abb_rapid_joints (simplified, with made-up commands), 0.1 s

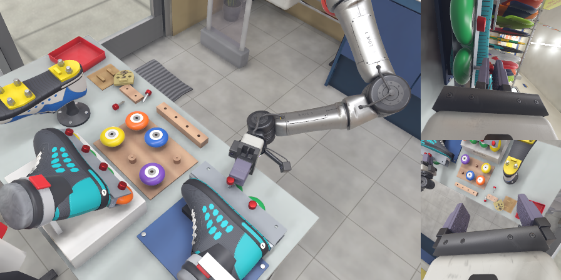R joints 68 50 -38 127 -104 88 33, 485 -192 392, 54 43 -72, 56 -82 -7, 94. L joints 33 58 -63 105 -40 -65 17, 575 399 115, 94 33 0, 0 0 100, 11. Torso joints 382. Camera 988 645 865, -47 -39 -79, -69 72 6
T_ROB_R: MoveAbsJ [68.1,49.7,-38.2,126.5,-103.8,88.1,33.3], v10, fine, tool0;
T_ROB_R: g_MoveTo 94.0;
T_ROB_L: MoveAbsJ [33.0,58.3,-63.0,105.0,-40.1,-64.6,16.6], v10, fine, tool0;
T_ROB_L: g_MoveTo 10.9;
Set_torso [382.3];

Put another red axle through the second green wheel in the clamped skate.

T_ROB_L: MoveAbsJ [32.7,57.7,-63.1,104.2,-40.9,-64.4,17.2], v40, fine, tool0;
T_ROB_L: g_MoveTo 0.1;
